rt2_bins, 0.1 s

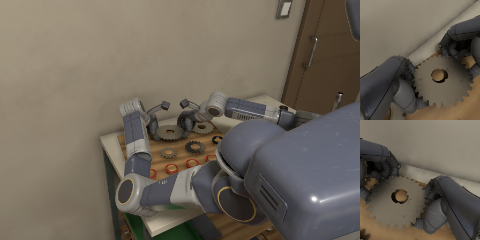R 654 131 813, 4 35 -93, 100 -3 3, 12, tips 17 28 106, 17 66 108, 6 43 74, -10 40 66, -21 39 60. L 663 218 812, -4 -35 -94, -97 22 -4, 12, tips 18 -27 106, 17 -66 108, 6 -43 74, -10 -40 66, -21 -39 60. Base. Camera -189 441 1405, 81 -30 -51, -32 -95 4

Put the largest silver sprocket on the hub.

0 128 128 134 128 128 128 227 129 128 128 128 128 128 128 128 128 128 128 128 128 128 128 128 127 133 128 128 128 225 128 128 128 128 128 128 128 128 128 128 128 128 128 128 128 128 128 128
